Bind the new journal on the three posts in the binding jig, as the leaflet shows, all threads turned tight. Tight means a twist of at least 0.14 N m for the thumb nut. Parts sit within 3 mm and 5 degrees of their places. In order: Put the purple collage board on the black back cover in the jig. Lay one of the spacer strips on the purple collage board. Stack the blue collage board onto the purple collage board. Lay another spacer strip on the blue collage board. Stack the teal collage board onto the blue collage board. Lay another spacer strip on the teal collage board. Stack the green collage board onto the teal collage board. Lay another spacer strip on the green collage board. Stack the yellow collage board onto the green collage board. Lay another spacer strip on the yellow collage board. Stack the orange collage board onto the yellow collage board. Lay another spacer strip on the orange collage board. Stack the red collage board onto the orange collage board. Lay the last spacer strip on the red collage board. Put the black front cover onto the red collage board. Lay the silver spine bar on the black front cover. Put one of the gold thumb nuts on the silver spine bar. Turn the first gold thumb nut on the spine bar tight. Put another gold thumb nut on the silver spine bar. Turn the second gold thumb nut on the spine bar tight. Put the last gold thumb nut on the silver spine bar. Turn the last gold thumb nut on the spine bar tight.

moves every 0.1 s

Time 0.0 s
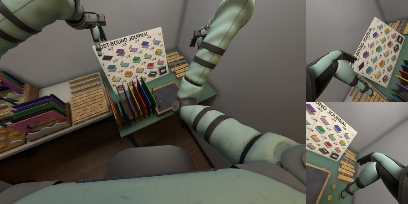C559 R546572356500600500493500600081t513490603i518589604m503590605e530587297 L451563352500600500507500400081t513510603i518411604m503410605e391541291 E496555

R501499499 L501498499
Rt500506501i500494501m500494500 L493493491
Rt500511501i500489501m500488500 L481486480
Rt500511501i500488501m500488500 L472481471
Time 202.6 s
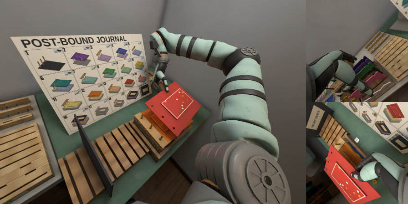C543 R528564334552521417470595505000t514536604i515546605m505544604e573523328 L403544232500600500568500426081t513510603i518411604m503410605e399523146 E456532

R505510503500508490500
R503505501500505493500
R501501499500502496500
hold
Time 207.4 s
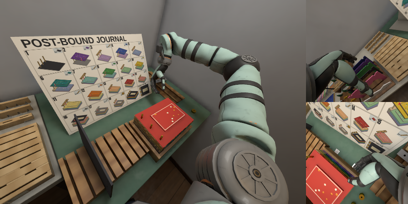C543 R525574350531552420450580533026t513520605i518559605m504559606e577527327 L403544232500600500568500426081t513510603i518411604m503410605e399523146 E456532

R507499535516500508500
R506500538517500508500
R506501539517500508500
R505503539517500508500
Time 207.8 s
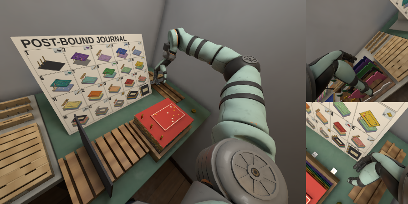C543 R528576367523573436442563551026t513520605i518559605m504559606e578527327 L403544232500600500568500426081t513510603i518411604m503410605e399523146 E456532

R504504539517500508500
R502505540517500508500
R501506539517500509500
R500507538517500508500e492503504
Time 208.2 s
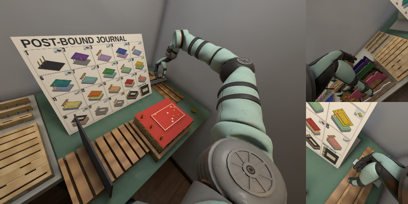C543 R528579386513589456435542564026t513520605i518559605m504559606e576529328 L403544232500600500567500426081t513510603i518411604m503410605e399523145 E456531

R498508538517501508500e491505505
R497508536518501508500
R497509533517500509500
R496509529517500509500
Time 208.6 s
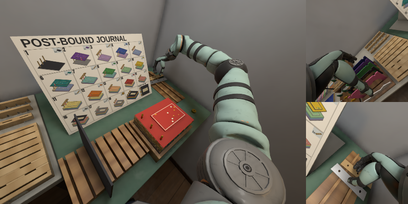C543 R527584402501598478432517571026t513520605i518559605m504559606e574532330 L403544232500600500568500426081t513510603i518411604m503410605e399523145 E456532

R496509525517501508500
R497506516514501507500
R498504507511500505500
hold
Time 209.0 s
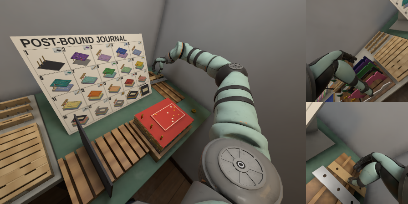C543 R525587409493600497432498573026t513520605i518559605m504559606e576535329 L403544232500600500567500426081t513510603i518411604m503410605e399523145 E456532

R500499499502500501500
hold
hold
hold
hold
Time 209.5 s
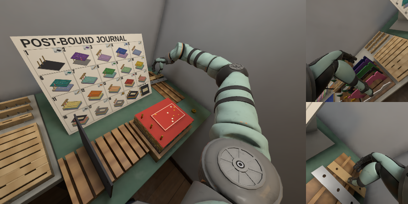C543 R525587410492600497432497573026t513520605i518559605m504559606e577535329 L403544232500600500568500426081t513510603i518411604m503410605e399523145 E456532

R500507498
R500516498
R500518499
R500515499
